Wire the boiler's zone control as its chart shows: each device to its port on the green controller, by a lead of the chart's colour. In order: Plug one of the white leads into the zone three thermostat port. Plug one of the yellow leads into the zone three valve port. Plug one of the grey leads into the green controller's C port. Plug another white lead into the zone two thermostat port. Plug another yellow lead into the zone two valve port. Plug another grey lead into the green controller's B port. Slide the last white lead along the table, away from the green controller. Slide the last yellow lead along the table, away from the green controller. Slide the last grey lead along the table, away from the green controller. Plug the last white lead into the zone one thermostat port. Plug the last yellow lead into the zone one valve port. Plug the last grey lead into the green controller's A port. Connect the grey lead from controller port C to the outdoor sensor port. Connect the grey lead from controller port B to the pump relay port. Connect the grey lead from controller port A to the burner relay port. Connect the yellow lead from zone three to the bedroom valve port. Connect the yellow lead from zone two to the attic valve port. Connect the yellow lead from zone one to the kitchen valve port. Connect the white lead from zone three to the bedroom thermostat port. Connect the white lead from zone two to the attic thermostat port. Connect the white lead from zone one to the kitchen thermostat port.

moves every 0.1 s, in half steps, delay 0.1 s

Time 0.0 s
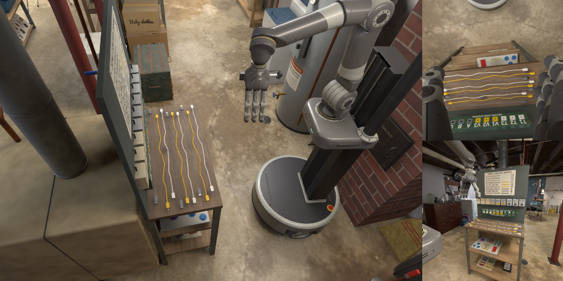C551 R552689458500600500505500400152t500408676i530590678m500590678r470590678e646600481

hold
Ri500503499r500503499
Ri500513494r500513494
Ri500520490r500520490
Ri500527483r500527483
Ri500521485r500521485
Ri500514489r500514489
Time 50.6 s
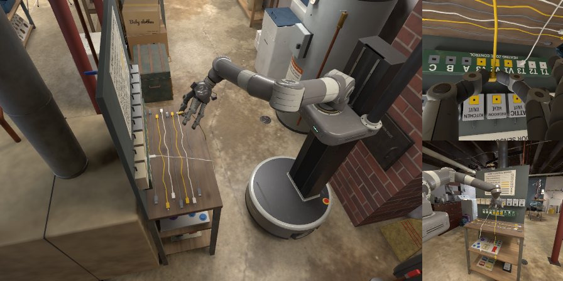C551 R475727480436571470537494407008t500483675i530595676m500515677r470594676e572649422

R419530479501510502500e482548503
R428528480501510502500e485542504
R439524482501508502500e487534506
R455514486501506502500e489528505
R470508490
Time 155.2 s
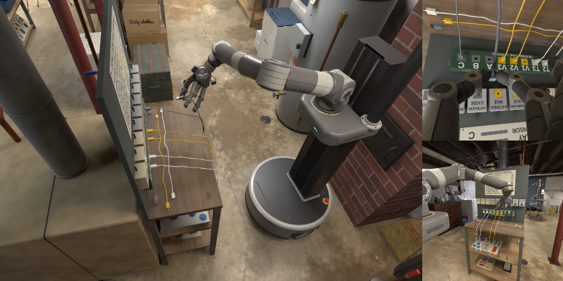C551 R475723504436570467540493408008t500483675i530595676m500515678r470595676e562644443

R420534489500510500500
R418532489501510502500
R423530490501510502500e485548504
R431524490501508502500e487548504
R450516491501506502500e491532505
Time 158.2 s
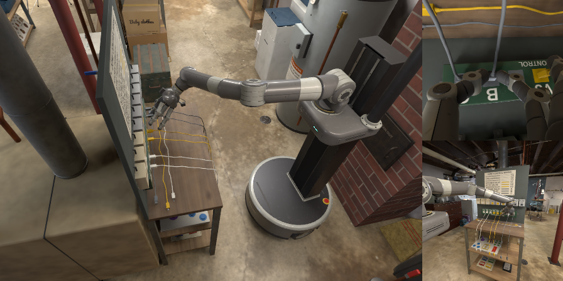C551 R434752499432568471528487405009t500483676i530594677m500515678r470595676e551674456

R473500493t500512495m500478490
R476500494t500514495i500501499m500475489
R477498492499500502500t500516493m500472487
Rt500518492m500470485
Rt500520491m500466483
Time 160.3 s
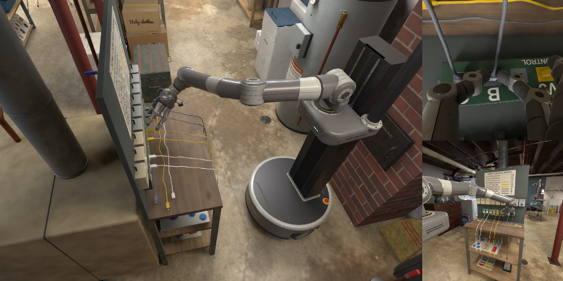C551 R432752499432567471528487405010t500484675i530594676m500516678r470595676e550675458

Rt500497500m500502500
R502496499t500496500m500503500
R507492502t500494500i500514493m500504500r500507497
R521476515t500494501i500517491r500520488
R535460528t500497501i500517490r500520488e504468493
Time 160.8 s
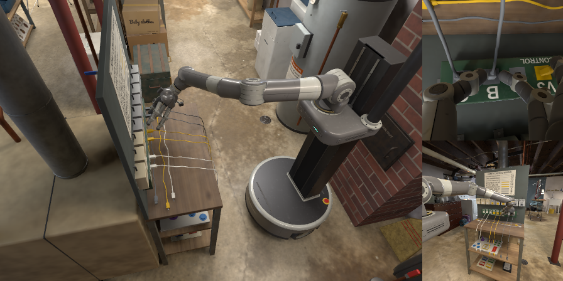C551 R433750499432567471528487405020t500478675i530601673m500521678r470599675e550674457

R541452543i500517488r500518488e502466501
R538454548t500497500i500514490m500504500r500512491
R527468532t500497500i500510492r500508493
R517484508499498498500r500505496
R514494475
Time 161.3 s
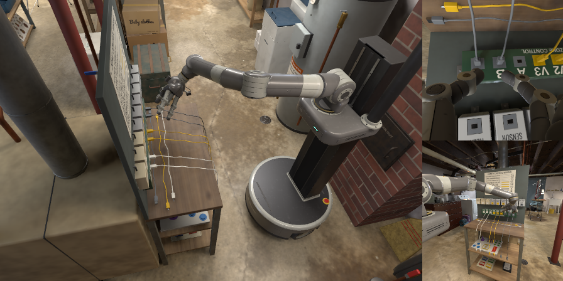C551 R442740508432567471528487405028t500473676i530623658m500525678r470622659e551665457

R517500450501498496500r500501499
R523502425500496494500
R527502412500496494500r500500499e523490433
R530502405498496494500r500504496e531490425
R531504402500496494500r500505496e533486431
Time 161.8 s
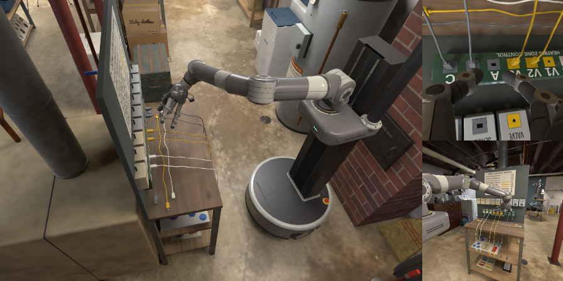C551 R448740490436570468531486406030t500473676i530624657m500526678r470620661e556661445

R531504402500496492500e536484434
R531502402498496492500e537488438
R531502402500494494500r500501499e539488439
R531504402500494494500e540490443
R531504402498496494500e543490445
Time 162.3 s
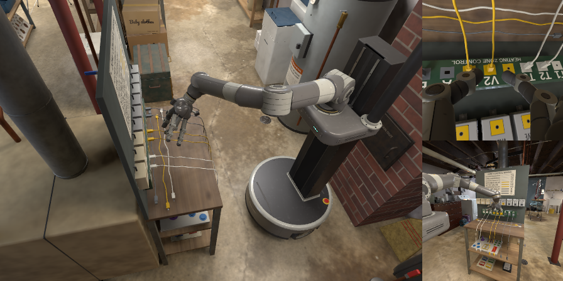C551 R457741462441573466534484407030t500473676i530624657m500526678r470625657e566657426

R531502402500496492500e544492448
R531502402500494492500e545492452
R531504402500494494500e545494454
R531504402498496494500e546494456
R531502402498496494500e545494461
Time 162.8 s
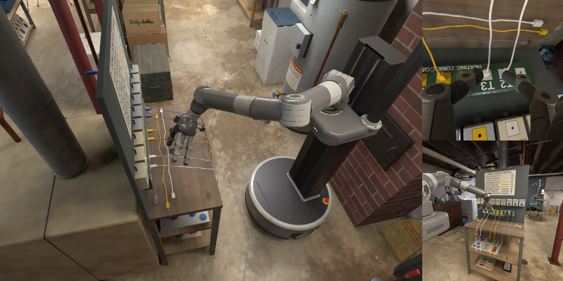C551 R466742435447577463536481409030t500473676i530624657m500526678r470625657e579655411

R531504402500496494500e546498462
R530508405500494494500e542502465
R526518414498494494500e532510473
R521534426498496492500
R513554442500496492500
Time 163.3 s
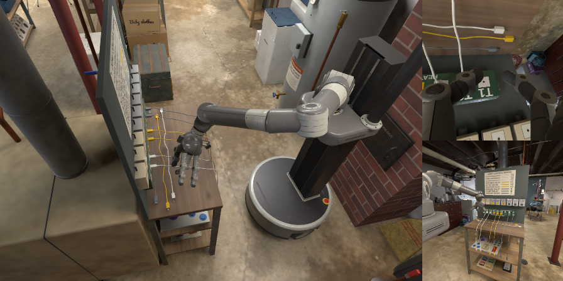C551 R474745409454579460539478410030t500473676i530624657m500526678r470625657e591655401

R507566457500496494500
R504570468499496496500
R500564477499496496500e487544499
R500546485
R502528491499498498500
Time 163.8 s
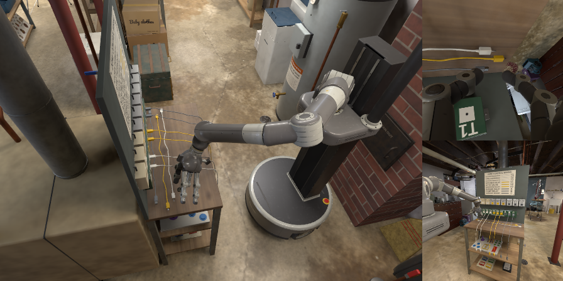C551 R475763399459582459541476412030t500473676i530624657m500526678r470625657e590665399

R501510496
hold
R501500502
hold
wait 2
R489510497
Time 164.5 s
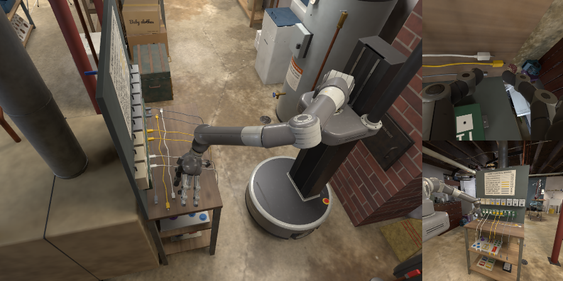C551 R476765398460582459541475412030t500473676i530624657m500526678r470625657e589667399

R478522496
R469538494
R466544491
R476544494
R489534497
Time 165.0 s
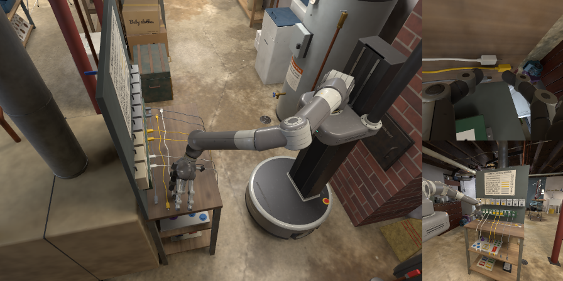C551 R469774396460582459541475412030t500473676i530624657m500526678r470625657e583674403

R502520501e503520497
R514510505
R527504507
R538504510
R556504516
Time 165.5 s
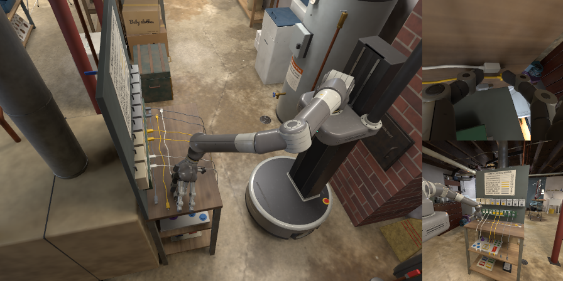C551 R472778397460582459541476412029t500473676i530624657m500526678r470625657e584677402

R572504522t500498501
R581504523e544480471
R584504525e543484474
R585506524e540476479
R586506526t500498500e538478481
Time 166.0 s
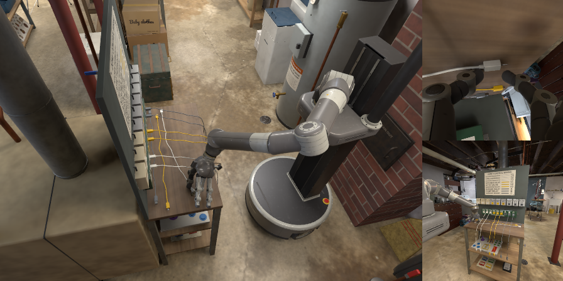C551 R492777403459581459541476412029t500473676i530624657m500526678r470625657e595671395

R584506527t500497500e535480484
R579504522e532482487
R561498516e525486491
R538488510
R516466504t500499501
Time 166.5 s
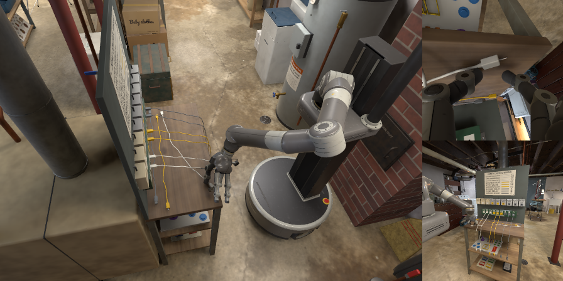C551 R511777409459581459541476412031t500471676i530624657m500526678r470625657e605666390

R500448500t500501500
R483454492
R469472484e493488506
R448486471e487510504
R435492460e477518506
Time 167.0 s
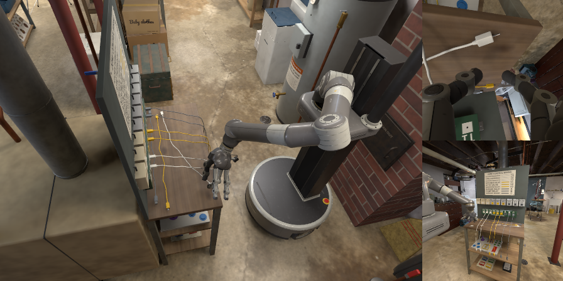C551 R507767407460582459541475412031t500471676i530624657m500526678r470625657e607658391

R423496455e468520511
R416496453e461524515
R416496451e459524517
R418494450e456526520
R423494455499500502500e460528519
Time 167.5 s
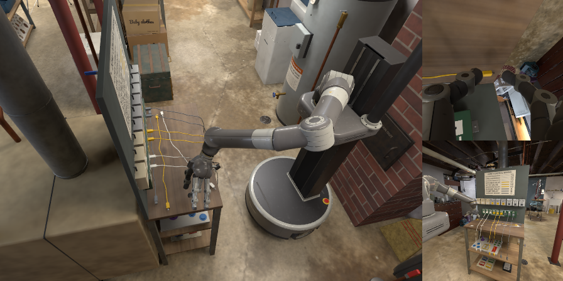C551 R485766393461582459541475412031t500471676i530624657m500526678r470625657e597664395

R436496462e465526518
R455498473e475522513
R473498485
R488498493
R498500499
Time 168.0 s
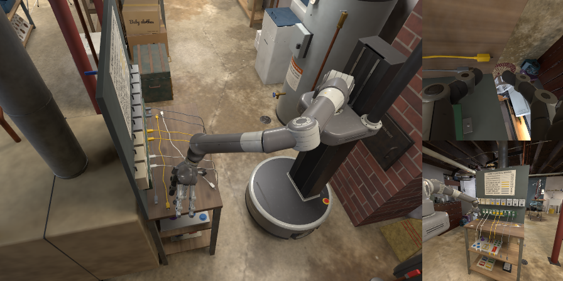C551 R471765386460582458541475412031t500471676i530624657m500526678r470625657e589670399

hold
hold
R489510497
R476522494
R467536494
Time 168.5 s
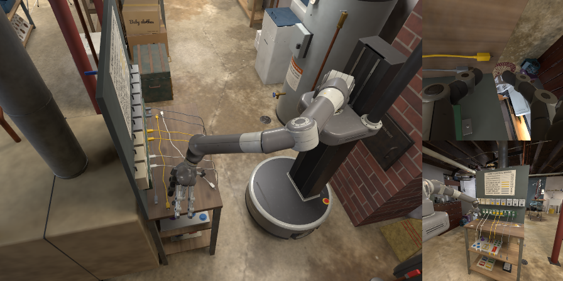C551 R469767385460582458541475412031t500471676i530624657m500526678r470625657e588671400

R464542491
R474542495
R487536497
R502522499
R514510505
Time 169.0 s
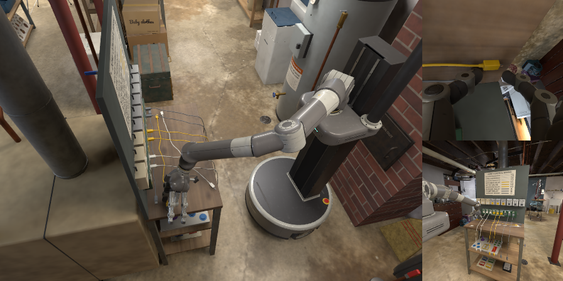C551 R463777384460582458541475412031t500472676i530624657m500526678r470625657e581681405

R524504506
R536506511e525492479
R554506516e536486471
R572504522e543476467
R581504523t500499501e547470468
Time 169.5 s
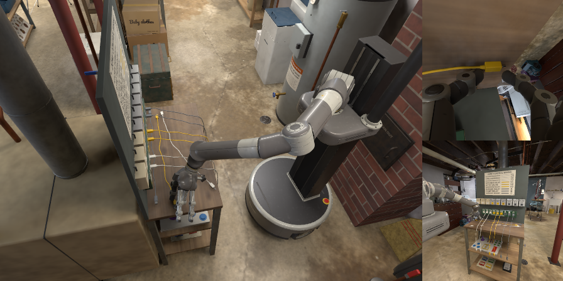C551 R473778387459581458541476412029t500473675i530624657m500526678r470625657e587678400

R584504525e550472470
R585504524t500498501e550476472
R585504524e551478474
R582504525e544478480
R575504523e537476486
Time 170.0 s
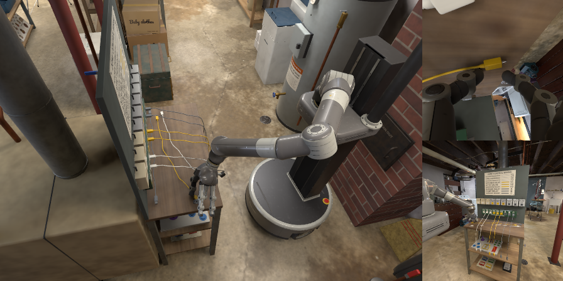C551 R495778393459581458541476412029t500473676i530624657m500526678r470625657e601671392

R554496516t500498501e528480490
R534482509t500497501e519478495
R511460503t500499501e511466501
R496448501t500500499e505464505
R479458498500500500500e497480505
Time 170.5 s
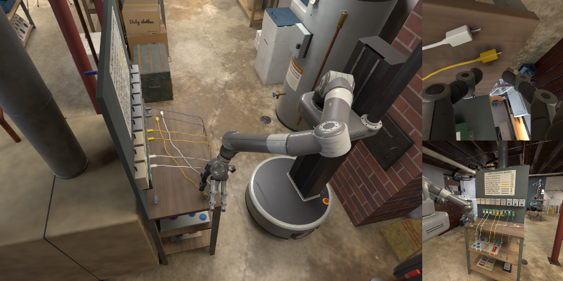C551 R505772396459581458541475412031t500471677i530624657m500526678r470625657e609664389

R460476497499500502500
R437490497497500505500
R418494498496502507500
R409496494496502509500e450532520
R405498493497502511500e448538523
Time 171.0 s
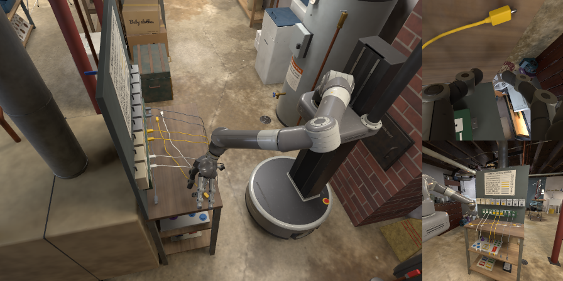C551 R489766395456579457542475412031t500472675i530624657m500526678r470625657e601663393

R403498494495502512500e447534527
R403496496494502510500e446534531
R414496497494502510500e452536530
R426498495496502509500
R449498495498502507500
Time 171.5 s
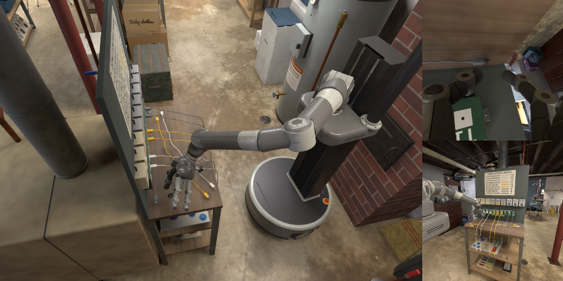C551 R463766394449573455542476413031t500472675i530624657m500526678r470625657e586673401

R468498498497502505500
R485498500
hold
R500500500501500502500
hold
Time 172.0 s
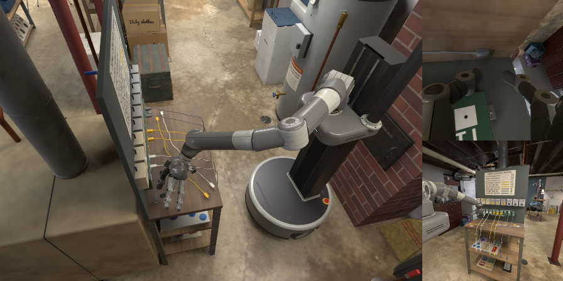C551 R457766393446571455542476413031t500472675i530624657m500526678r470625657e582676404

hold
R489508499
R478520496
R465534495
R461542494
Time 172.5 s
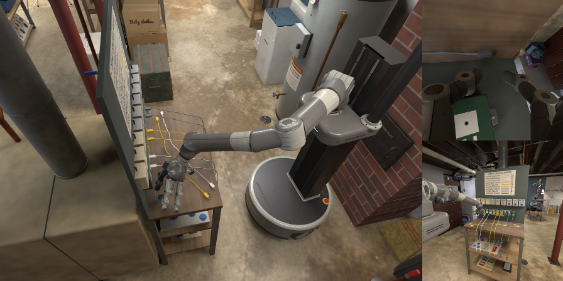C551 R453769393446571455542476413031t500472675i530624657m500526678r470625657e580678406

R472542495
R487536497
R500522500e502524501
R509512504e511510493
R522504504e513494486
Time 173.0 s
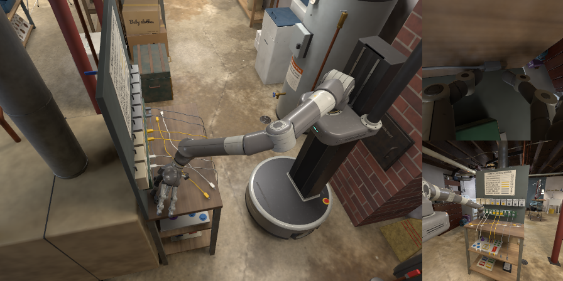C551 R449778392446571455542477413031t500472675i530624657m500526678r470625657e575688411

R534504509e521490478
R549504513t500500501
R565502519500500500500t500500501
R577502524
R582504525e546474462
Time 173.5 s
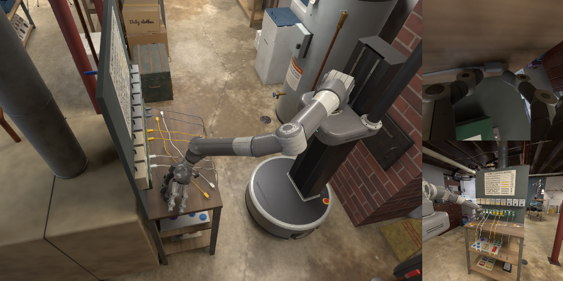C551 R462778396445570455543477413030t500472676i530624657m500526678r470625657e582683404

R582504525e545480467
R582504525
R582504525
R581502523e539482477
R570502520
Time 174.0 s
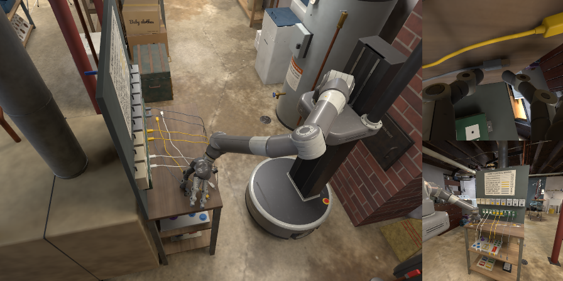C551 R485778403445570455543477413029t500473676i530624657m500526678r470625657e594676395

R552496515
R527478509t500499500
R507458504t500501500m500499500
R500452500500496500500t500504499i500499501m500494498r500498501e506468500
R500458500502490499500t500503500i500501500m500497500r500499500e499476504
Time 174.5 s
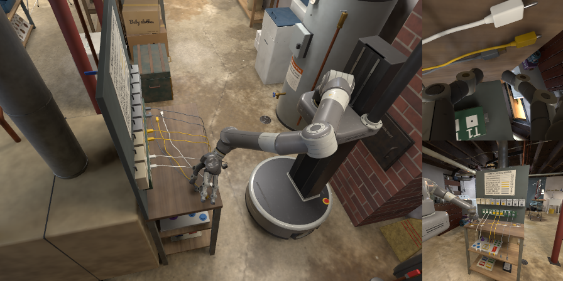C551 R494772406445570454543477413029t500473676i530624657m500525678r470625657e601670392

R503476503502480501500t500505499i500498501m500493498r500499501e484486511
R508492506503472503500t500501500i500500499m500501500r500502499e471496516
R511500509505462505500i500501499e462504521
R513500511508454506500m500502501e457510524
R513502511506452507500m500501501e456510527
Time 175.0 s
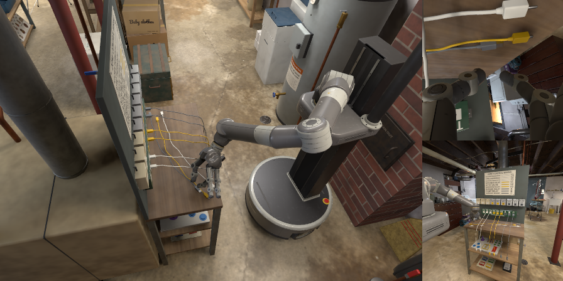C551 R497767407457571445565482426023t500476676i530621660m500522677r470625657e596667395

R515504508505450505500t500499500e454512529
R515502510507450504500e458512528
R513500509508452506500e465514524
R513502509506452507500e469512523
R515504508505452505500e468512526
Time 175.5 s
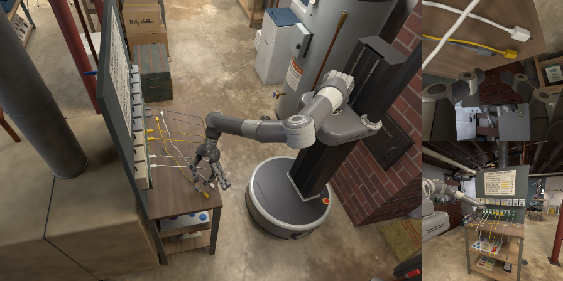C551 R501768409481574435593491463024t500475676i530623658m500523678r470625657e586670402

R514500506505452505500e471518523
R514500506508452506500
R514502506508452506500
R514502505505452505500
R514500505505452505500
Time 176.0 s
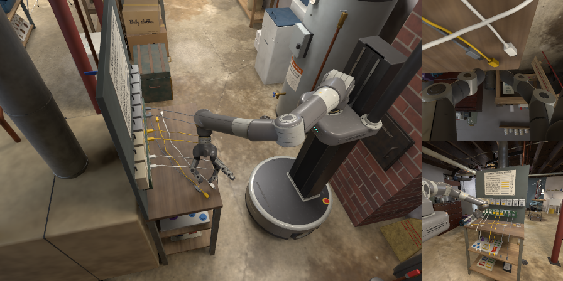C551 R506768411507578438600498509024t500475676i530623658m500523678r470625657e579675407

R516500504508452506500
R516500504508452506500
R514500505508452506500e498522501
R512502505506458507500e503522497
R513502501505464505500e501520498
